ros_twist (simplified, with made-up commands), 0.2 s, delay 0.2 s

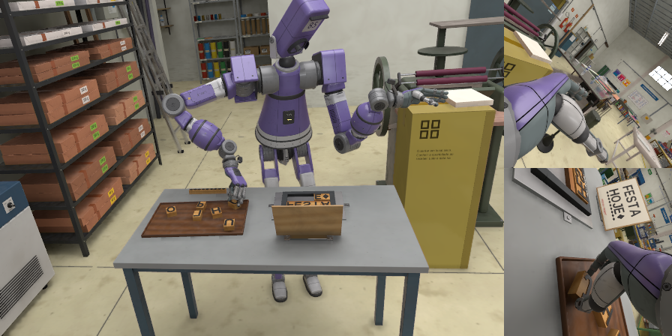R 309 -297 30, 23 -35 -91, 83 55 0, 30, tips 15 15 125, 15 76 126, 7 44 74, -10 40 66. L 389 509 387, 71 69 -14, 69 -72 -6, 96, tips 15 12 123, 21 -106 124, 4 -106 125, -13 -107 122. Base. Camera 1723 -324 820, -91 7 -42, 12 99 -9

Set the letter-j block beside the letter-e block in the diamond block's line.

right_twist: {linear: {x: 0.002, y: 0.001, z: 0.061}, angular: {x: 0.00, y: 0.00, z: 0.00}}
right_gripper: {position: 0.013}
right_thumb: {thumb_x: 0.001, thumb_y: 0.007, thumb_z: -0.001}
right_index: {index_x: 0.001, index_y: -0.007, index_z: -0.001}
right_middle: {middle_x: 0.000, middle_y: 0.000, middle_z: -0.014}
right_ring: {ring_x: 0.000, ring_y: 0.000, ring_z: -0.009}
left_twist: {linear: {x: 0.000, y: 0.000, z: 0.000}, angular: {x: 0.00, y: 0.00, z: 0.00}}
left_gripper: {position: 0.096}
left_thumb: {thumb_x: 0.000, thumb_y: 0.000, thumb_z: 0.000}
left_index: {index_x: 0.000, index_y: 0.000, index_z: 0.000}
left_middle: {middle_x: 0.000, middle_y: 0.000, middle_z: 0.000}
left_ring: {ring_x: 0.000, ring_y: 0.000, ring_z: 0.000}
cmd_vel: {linear: {x: 0.000, y: 0.000}, angular: {z: 0.00}}
